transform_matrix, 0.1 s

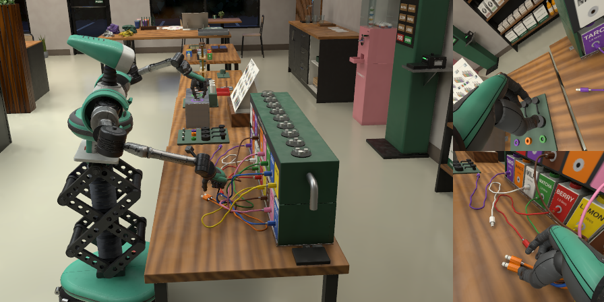R 452 -392 68, -22 40 -89, 83 55 4, 16, tips 15 25 124, 15 68 126, 6 44 75, -9 40 67, -21 39 60. L 472 328 264, 0 1 -100, -98 -18 0, 13, tips 15 -27 124, 15 -67 126, 7 -44 74, -10 -40 66, -21 -39 59. Base. Camera 309 -2095 875, 12 93 -36, 99 -13 -2
right matrix: -0.506 0.833 -0.223 0.452 0.731 0.552 0.401 -0.392 0.457 0.040 -0.888 0.068; gripper: 0.016; thumb: 0.015 0.025 0.124; index: 0.015 0.068 0.126; middle: 0.006 0.044 0.075; ring: -0.009 0.040 0.067; little: -0.021 0.039 0.060
left matrix: 0.179 -0.984 0.004 0.472 -0.984 -0.179 0.006 0.328 -0.005 -0.005 -1.000 0.264; gripper: 0.013; thumb: 0.015 -0.027 0.124; index: 0.015 -0.067 0.126; middle: 0.007 -0.044 0.074; ring: -0.010 -0.040 0.066; little: -0.021 -0.039 0.059
base: 0.000 0.000 0.000

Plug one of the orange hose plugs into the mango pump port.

right matrix: -0.505 0.834 -0.224 0.450 0.731 0.551 0.403 -0.392 0.459 0.039 -0.888 0.065; thumb: 0.015 0.025 0.125; index: 0.015 0.069 0.126; middle: 0.005 0.043 0.075; ring: -0.010 0.040 0.067
left matrix: 0.179 -0.984 0.003 0.472 -0.984 -0.179 0.007 0.328 -0.006 -0.004 -1.000 0.264; index: 0.015 -0.067 0.125; ring: -0.010 -0.040 0.065
